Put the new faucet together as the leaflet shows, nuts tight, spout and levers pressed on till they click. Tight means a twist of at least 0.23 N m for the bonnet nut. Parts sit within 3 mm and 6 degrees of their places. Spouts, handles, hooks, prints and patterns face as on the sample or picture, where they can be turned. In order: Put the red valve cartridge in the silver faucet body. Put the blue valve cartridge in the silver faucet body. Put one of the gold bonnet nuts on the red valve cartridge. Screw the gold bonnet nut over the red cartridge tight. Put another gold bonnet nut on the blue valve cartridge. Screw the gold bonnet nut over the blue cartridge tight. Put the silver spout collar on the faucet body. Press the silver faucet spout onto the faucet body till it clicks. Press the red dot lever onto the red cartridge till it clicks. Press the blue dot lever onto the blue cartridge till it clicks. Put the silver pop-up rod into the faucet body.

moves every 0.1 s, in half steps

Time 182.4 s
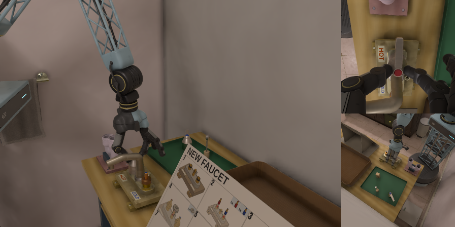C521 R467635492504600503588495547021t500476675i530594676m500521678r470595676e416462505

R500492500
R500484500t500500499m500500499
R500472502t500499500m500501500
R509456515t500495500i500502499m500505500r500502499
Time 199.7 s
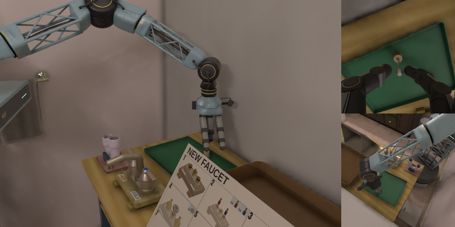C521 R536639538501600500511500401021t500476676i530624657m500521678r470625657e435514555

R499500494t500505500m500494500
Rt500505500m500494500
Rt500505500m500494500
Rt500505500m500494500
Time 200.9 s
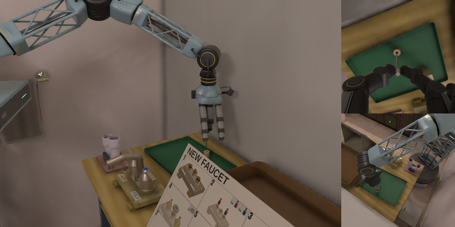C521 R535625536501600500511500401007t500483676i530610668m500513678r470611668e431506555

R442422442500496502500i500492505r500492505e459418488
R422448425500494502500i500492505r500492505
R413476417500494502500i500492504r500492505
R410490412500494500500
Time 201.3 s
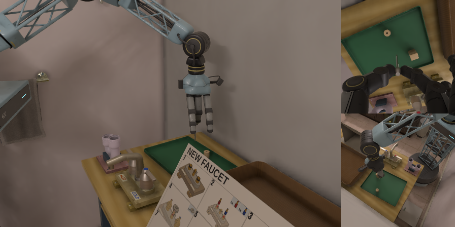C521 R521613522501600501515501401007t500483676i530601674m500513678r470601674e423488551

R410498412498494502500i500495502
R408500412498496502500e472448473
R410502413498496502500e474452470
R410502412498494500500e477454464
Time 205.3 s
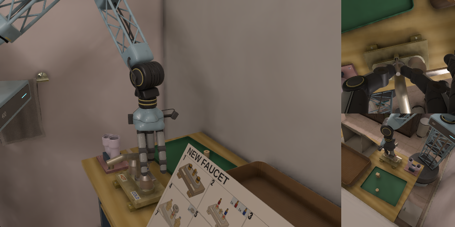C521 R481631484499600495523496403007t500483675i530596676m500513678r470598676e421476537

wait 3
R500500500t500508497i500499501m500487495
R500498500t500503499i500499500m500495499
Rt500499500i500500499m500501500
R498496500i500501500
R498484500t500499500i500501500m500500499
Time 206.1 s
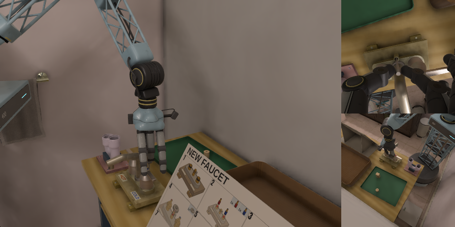C521 R481631484499600495522496403011t500482676i530596675m500516678r470598676e421476537

R500464500t500499500m500500499
R500436500t500497500m500502500
R498410500t500492500i500509495m500508500r500509495
R490386500504500499500t500489500i500517490m500511500r500515491e435440498
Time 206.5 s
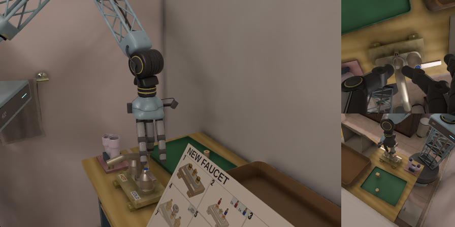C521 R481619484500600496522496403016t500479676i530597675m500518678r470600675e414469537

R480382500506500501500t500488500i500520488m500512500r500519487e425434490
R451414501506500501500t500488500i500518488m500512500r500517488
R427458502504500501500t500488500i500512491m500512500r500512491
R431494503t500488500i500508494m500512500r500507494
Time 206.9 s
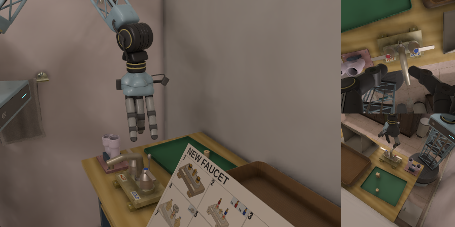C521 R472601485500600499522499403044t500465676i530620661m500532678r470621660e398456534

R456510502t500492500m500508500r500503497
R482512499i500503498r500503497
Rr500503497
hold
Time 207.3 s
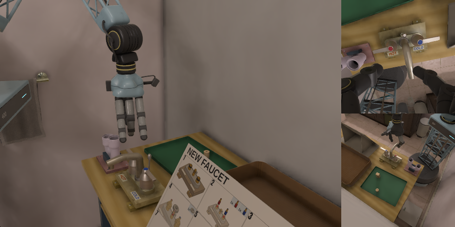C521 R466603485500600500522500403059t500458676i530624658m500540678r470621660e396454533

Ri500501499
Rr500503497
hold
Rr500503497
Rr500503497
Rr500503497
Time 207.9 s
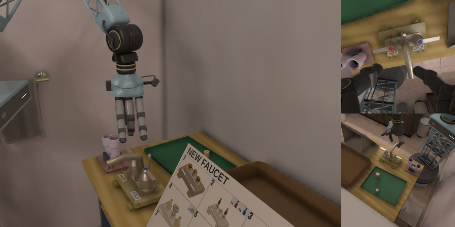C521 R466603485500600500522500403059t500457676i530623659m500540678r470618663e396454533

Rr500503497
hold
hold
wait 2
Rr500506495
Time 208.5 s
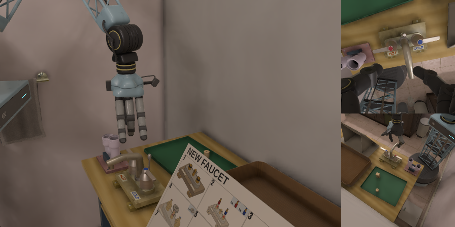C521 R466603485500600500522500403059t500457676i530623659m500540678r470616665e396454533

hold
hold
Rr500505496
Rr500505496
Rr500505496
Rr500504496
done
